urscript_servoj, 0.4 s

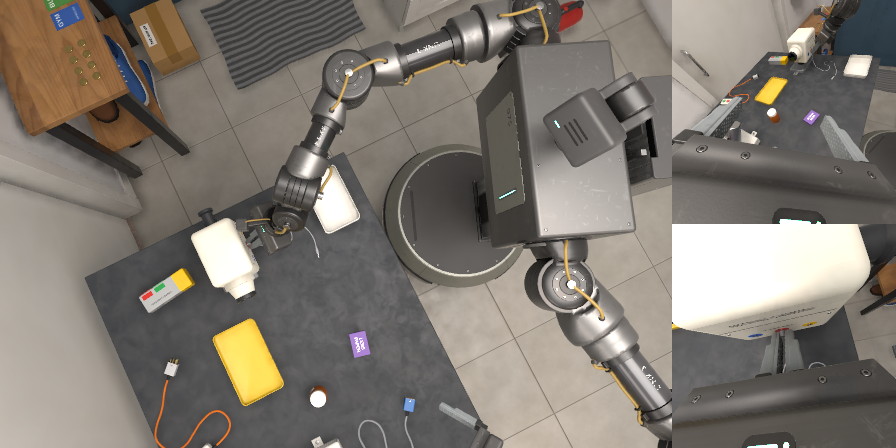R joints 90 -10 -97 59 -58 -22 -47, 679 116 96, 54 23 -81, 38 -92 -1, 6. L joints 86 127 -73 124 -34 35 -124, 326 529 306, 77 -46 -43, -63 -65 -43, 110. Torso joints 674. Base. Camera 490 230 1322, -1 -12 -99, -100 7 0
servoj([1.5748, -0.1699, -1.6989, 1.0343, -1.0097, -0.3769, -0.8229]) # right
rq_move(242) # right
servoj([1.4954, 2.2156, -1.2759, 2.1712, -0.5951, 0.6051, -2.1708]) # left
rq_move(0) # left
set_torso([0.674])
set_base([0.000, 0.000, 0.0000])

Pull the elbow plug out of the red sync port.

servoj([1.5767, -0.1353, -1.6909, 1.1465, -1.0469, -0.4316, -0.7592]) # right
rq_move(255) # right
set_base([0.000, 0.000, -0.0001])
